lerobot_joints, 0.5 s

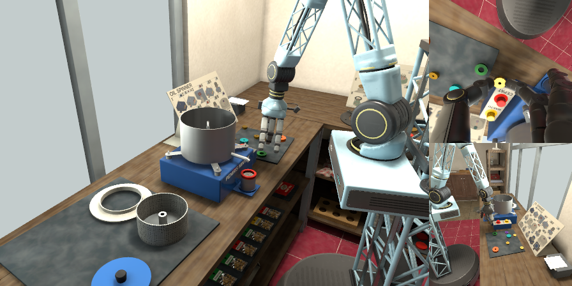R joints 36 18 -5 140 19 21 -153, 395 -252 130, 9 5 -100, -7 100 4, 21, tips 0 -25 175, 30 103 173, 0 20 177, -30 103 173. Torso joints 476. Base. Camera 376 1023 755, 17 -87 -46, -98 -20 1
{"j1.pos": 36.4, "j2.pos": 18.3, "j3.pos": -4.6, "j4.pos": 139.8, "j5.pos": 19.3, "j6.pos": 21.1, "j7.pos": -152.5, "grip.pos": 14, "thumb_x.pos": 0.0, "thumb_y.pos": -25.0, "thumb_z.pos": 175.2, "index_x.pos": 30.3, "index_y.pos": 102.9, "index_z.pos": 172.9, "middle_x.pos": 0.0, "middle_y.pos": 19.7, "middle_z.pos": 177.1, "ring_x.pos": -30.3, "ring_y.pos": 102.5, "ring_z.pos": 173.0, "t1.pos": 476.0, "forward.pos": 0.0, "left.pos": 0.0, "turn_left.pos": 0.0}

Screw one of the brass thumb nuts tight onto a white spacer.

{"j1.pos": 27.4, "j2.pos": 13.0, "j3.pos": 0.3, "j4.pos": 133.8, "j5.pos": 10.8, "j6.pos": 32.8, "j7.pos": -153.5, "grip.pos": 4, "thumb_x.pos": 0.0, "thumb_y.pos": -16.5, "thumb_z.pos": 172.4, "index_x.pos": 30.3, "index_y.pos": 99.2, "index_z.pos": 175.0, "middle_x.pos": 0.0, "middle_y.pos": 7.1, "middle_z.pos": 172.9, "ring_x.pos": -30.3, "ring_y.pos": 98.9, "ring_z.pos": 175.1, "t1.pos": 476.0, "forward.pos": 0.0, "left.pos": 0.0, "turn_left.pos": 0.0}
